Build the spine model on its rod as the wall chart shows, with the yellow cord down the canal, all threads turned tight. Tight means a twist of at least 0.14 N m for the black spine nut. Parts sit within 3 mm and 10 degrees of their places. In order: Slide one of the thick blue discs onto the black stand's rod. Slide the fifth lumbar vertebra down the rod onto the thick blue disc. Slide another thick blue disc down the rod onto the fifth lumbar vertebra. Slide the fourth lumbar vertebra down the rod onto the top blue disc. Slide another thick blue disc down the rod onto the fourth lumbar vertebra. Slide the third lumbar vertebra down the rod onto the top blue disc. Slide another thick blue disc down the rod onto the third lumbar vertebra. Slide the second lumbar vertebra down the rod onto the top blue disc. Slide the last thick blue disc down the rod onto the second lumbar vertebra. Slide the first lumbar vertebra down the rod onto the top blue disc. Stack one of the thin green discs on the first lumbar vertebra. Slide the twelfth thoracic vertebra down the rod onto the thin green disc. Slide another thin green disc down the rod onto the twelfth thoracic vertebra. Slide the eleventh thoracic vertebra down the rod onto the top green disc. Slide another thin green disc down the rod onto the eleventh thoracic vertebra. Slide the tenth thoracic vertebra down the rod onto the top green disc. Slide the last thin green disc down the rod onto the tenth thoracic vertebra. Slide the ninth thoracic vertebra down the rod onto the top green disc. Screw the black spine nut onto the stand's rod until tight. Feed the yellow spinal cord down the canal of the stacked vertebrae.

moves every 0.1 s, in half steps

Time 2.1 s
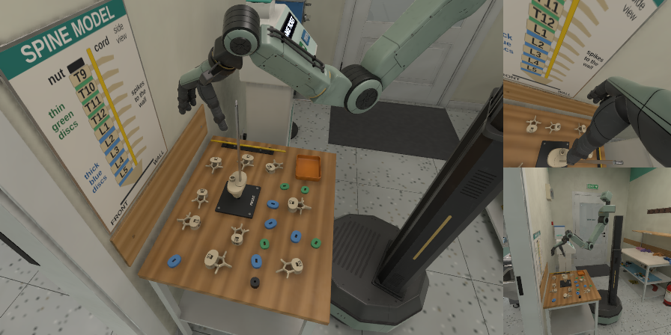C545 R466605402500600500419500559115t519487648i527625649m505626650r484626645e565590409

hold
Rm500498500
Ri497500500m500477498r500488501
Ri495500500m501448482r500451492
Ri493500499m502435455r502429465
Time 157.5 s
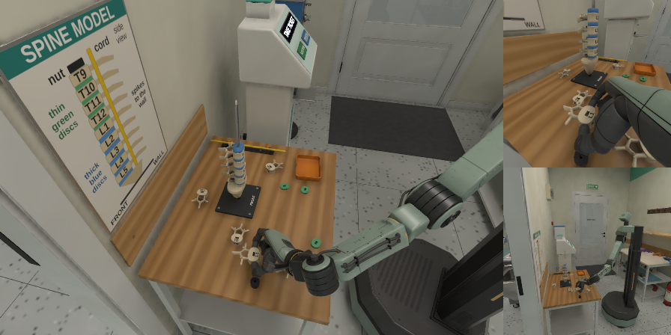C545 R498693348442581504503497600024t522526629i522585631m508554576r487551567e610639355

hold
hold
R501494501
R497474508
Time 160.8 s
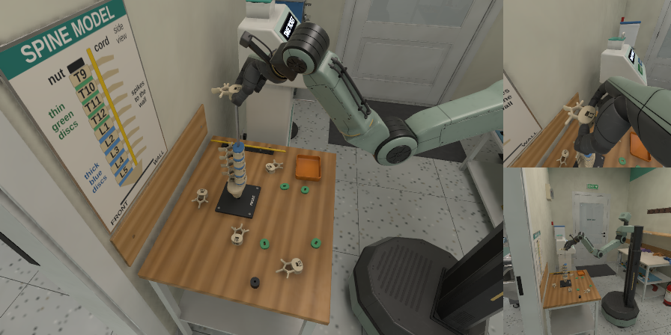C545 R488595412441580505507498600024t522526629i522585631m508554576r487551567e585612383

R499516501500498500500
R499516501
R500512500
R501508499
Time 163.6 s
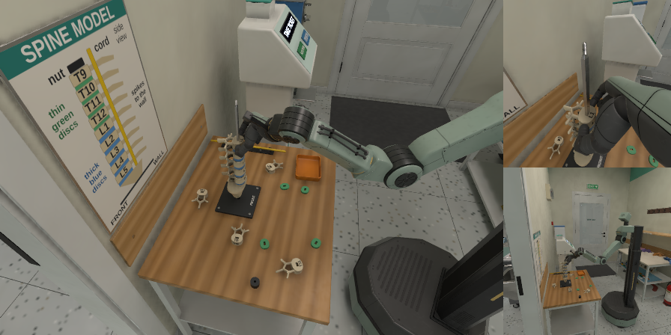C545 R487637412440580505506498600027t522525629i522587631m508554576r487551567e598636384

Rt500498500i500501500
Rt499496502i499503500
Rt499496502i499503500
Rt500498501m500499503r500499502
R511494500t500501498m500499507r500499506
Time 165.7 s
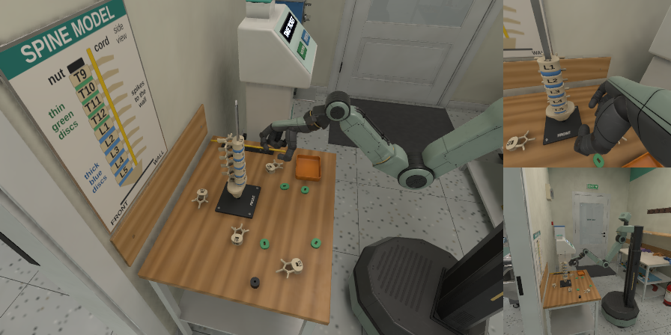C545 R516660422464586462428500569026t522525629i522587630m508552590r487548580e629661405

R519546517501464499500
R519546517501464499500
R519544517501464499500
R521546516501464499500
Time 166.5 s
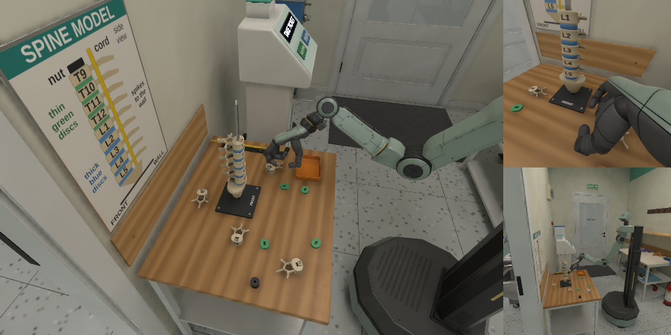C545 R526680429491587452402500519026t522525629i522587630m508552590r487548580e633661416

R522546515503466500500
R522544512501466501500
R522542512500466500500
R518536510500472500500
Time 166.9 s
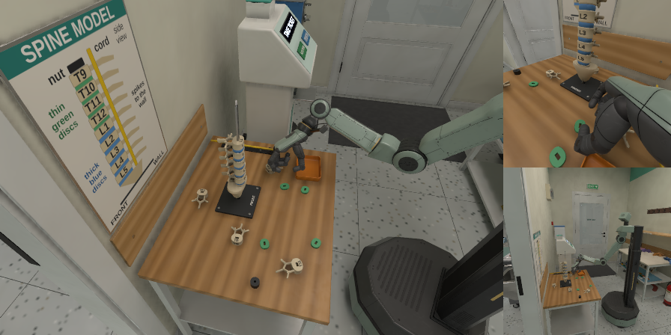C545 R532691432504587452400500492026t522525629i522587630m508552590r487548580e631658421

R513526510500480500500
R508516506500488500500
hold
hold
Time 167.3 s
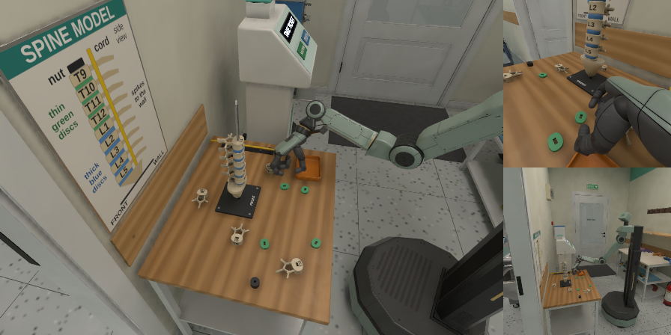C545 R534695433508587452402500482026t522525629i522587630m508552590r487548580e629656424

hold
hold
R490512484501498499500
R482526473501496499500
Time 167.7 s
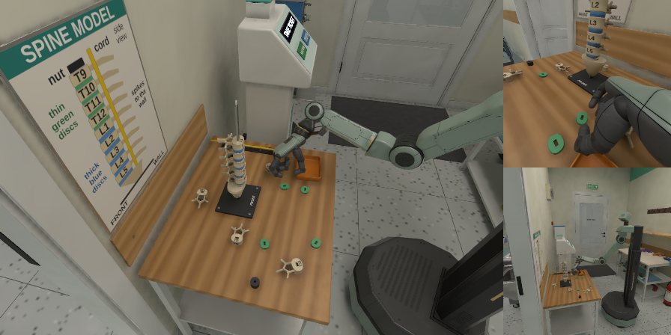C545 R532696431510588453402500481026t522525629i522587630m508552590r487548580e629656423

R481536471500496500500
R485542476500496500500
R492540486
R497530497501500501500t500502500i500499500
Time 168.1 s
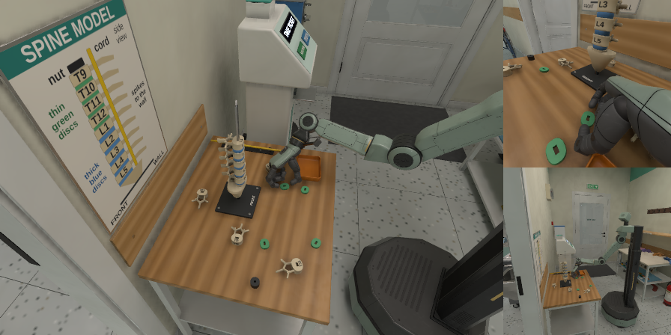C545 R530705427511587453402501478026t522525629i522587630m508552590r487548580e626655421

R501518501t501505500i501495501
R501508501t501509500i501492501
Rt500510500i501490501
R500504500t500501499i500499499m500500499r500500499
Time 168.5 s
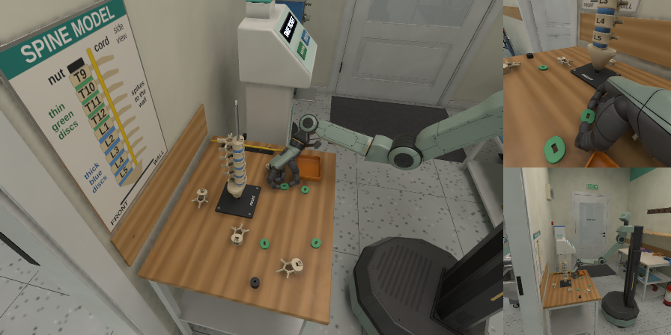C545 R530706427510588453402500478017t523531630i523582631m508552590r487548580e626655421

Ri500499498m500500496r500500496
Rt500500498
Rt499502499i500497499m500500496r500500496
Ri500498500m500500496r500500497
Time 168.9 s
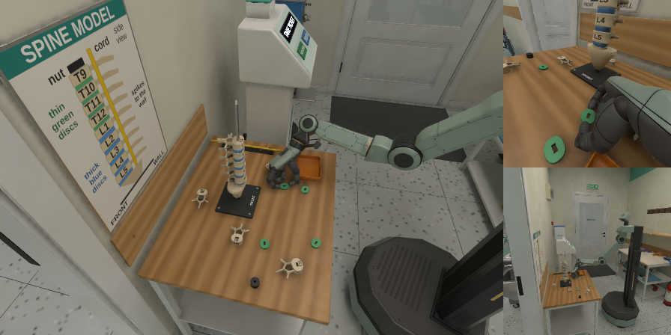C545 R530707427510588453402500478018t523530628i523582630m508553585r487548575e626655421

Rm500500496r500500497
hold
R500500500m500500497r500501498
R500492500
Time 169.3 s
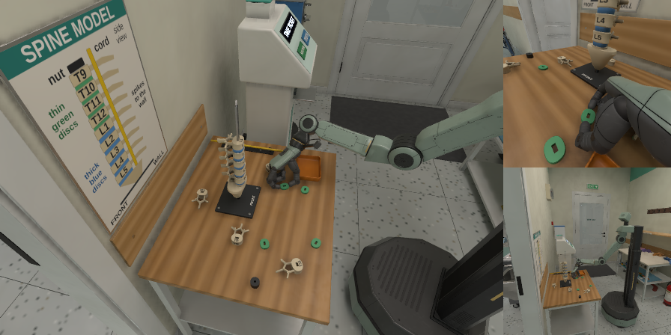C545 R530706427511588453402500479018t522531628i523582630m508553581r487549573e627655421

R500478500t500501500r500501498
R500458500m500500501r500501500
R500442500t500501500
R497422500500504500500i500498500r500500501
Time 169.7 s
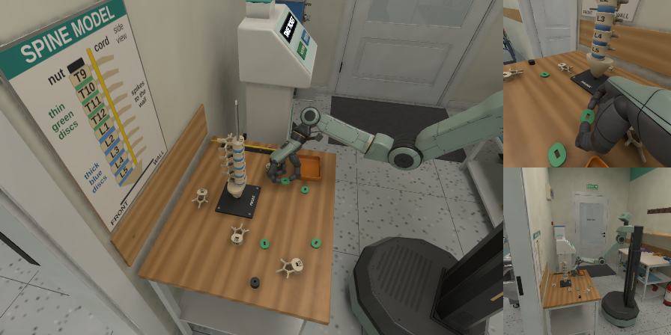C545 R530696427510588454402500479017t522531629i523582630m508553581r487550572e627655421

R490404498497510500500t500502500m500500501
R483400497497520500500
R477404494499530499500
R475414491499534499500t500503499i500497499
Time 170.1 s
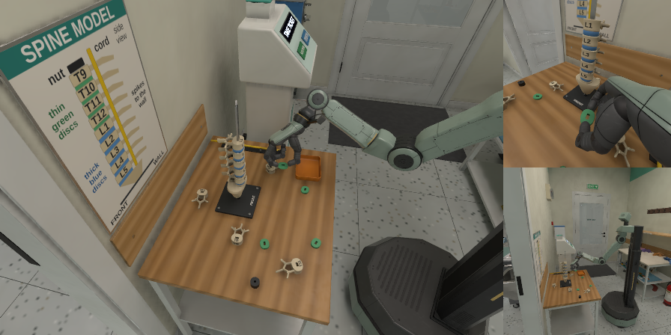C545 R525674426501588452400500498017t522531629i523581630m508553582r487550572e626655420

R473422492497534500500m500500499
R475430494497536500500r500500499
R473432492497536500500
R476432492496536501500m500500499
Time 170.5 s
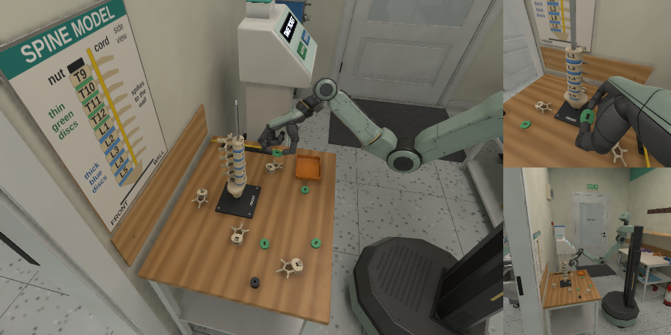C545 R519658425488586451403501526017t522531629i523581630m508553581r487550572e624654417

R476432492497534503500
R476434492499534501500
R476436490499536501500
R478436491499536501500
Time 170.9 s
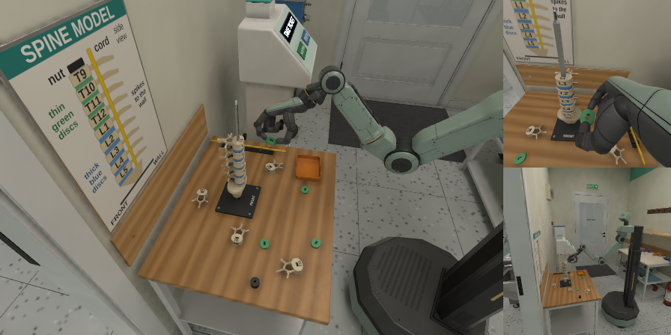C545 R513643423473585455414500551017t522531629i523581630m508553580r487550572e619652414

R478434491497536503500
R479436490497536503500
R480436491497536503500
R480436491497534503500
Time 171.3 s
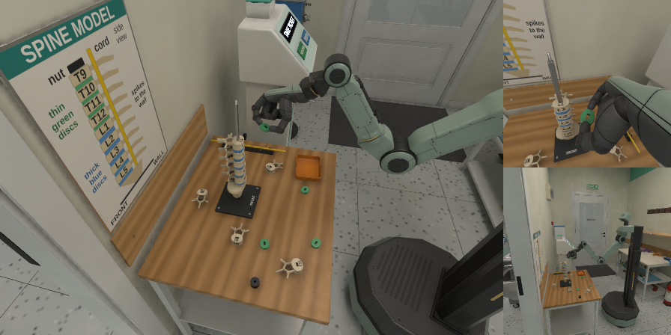C545 R508628421459583462432500573017t522531629i523581630m508553580r487550572e611647409

R479436490500534503500
R479436490500536503500
R479436492498536504500
R479436492499536501500
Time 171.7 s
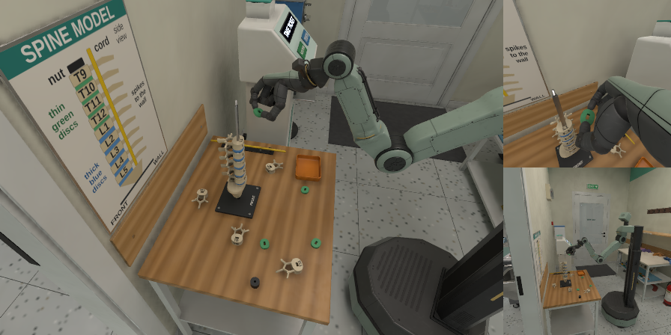C545 R502614420448581474455500589017t522531629i523581630m508553580r487550572e602639403

R479436492499536501500
R477436494500536503500
R475438494501536501500
R472444494501536499500
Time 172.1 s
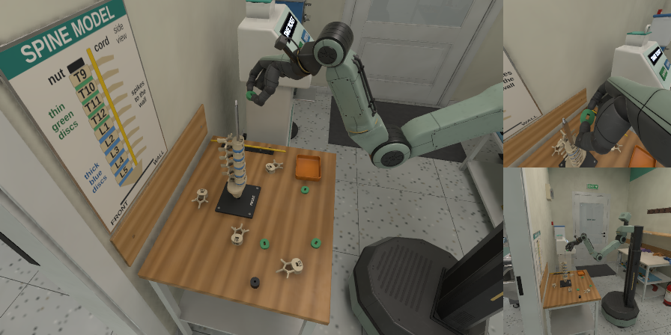C545 R497600420442581489481500598017t522531629i523581630m508553580r487550572e592627395

R469452491500536497500
R466468485499534493500
R467484477496534490500
R472498471496532487500
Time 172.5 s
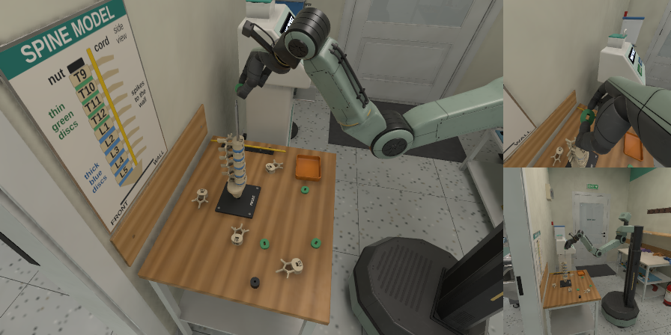C545 R490594416446584502508503600017t522531629i523581630m508553580r487550572e584610388

R481506471496526487500
R488508479496520490500
R493508487497514491500
R496504493497506494500
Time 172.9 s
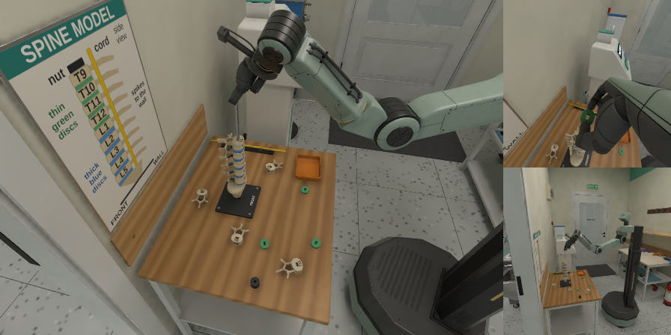C545 R488596412454588507523504597017t522531629i523581630m508553580r487550572e580598383

Rt501503499
hold
Rm500500501r500500501
R501502501
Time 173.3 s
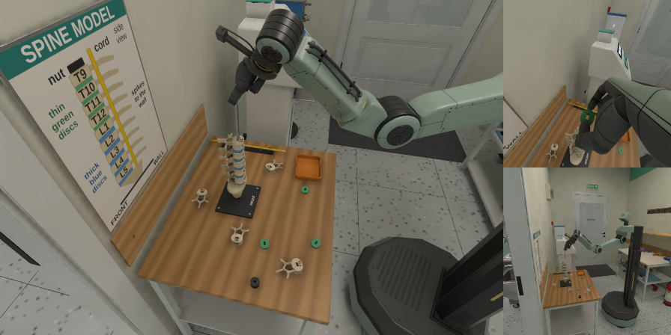C545 R487596412454588507523504597017t523531629i523581630m508553581r487550572e580597383

R501508501497500500500
R500514500496500498500
R499516501
R500514500499500499500
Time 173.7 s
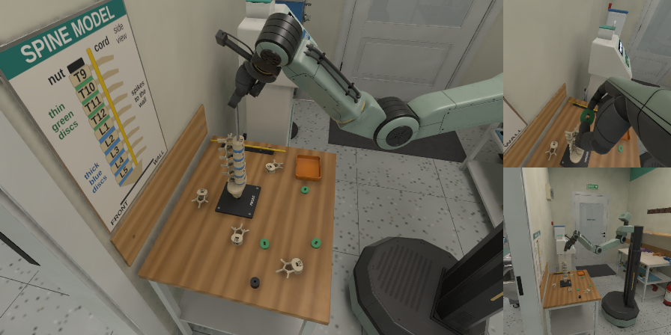C545 R487599412454589505523506597017t523531629i523581630m508553581r487550572e580598383

R500508500
hold
R501500501
hold
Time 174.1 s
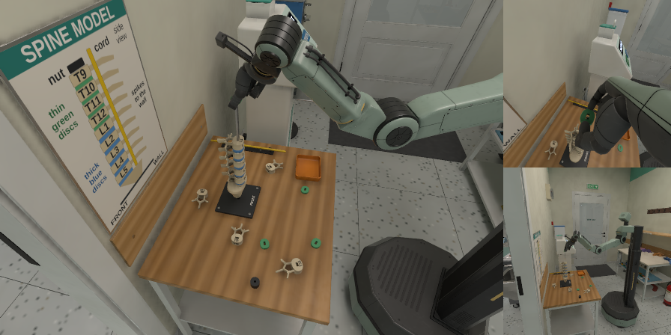C545 R488600412455589505523506597017t523531629i523581630m508553581r487550572e580599383

R500502500
R500510500
R500518500
R500522500
